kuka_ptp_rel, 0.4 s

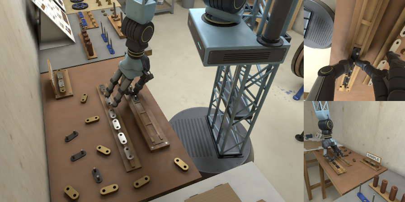R joints -40 31 -10 140 -15 6 16, 438 195 45, 11 -7 -99, 85 52 6, 2, tips 0 -15 176, 30 99 175, 0 11 178, -30 100 175. Torso joints 537. Camera 404 949 672, -4 -74 -67, -100 6 -1

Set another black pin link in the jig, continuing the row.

PTP_REL {A1 -0.02, A2 -0.04, A3 -0.03, A4 0.05, A5 0.01, A6 -0.03, A7 -0.01}
GRIP(4.3)
SET_thumb({thumb_x 0.0, thumb_y -9.5, thumb_z 3.8})
SET_middle({middle_x 0.0, middle_y 14.7, middle_z 6.2})
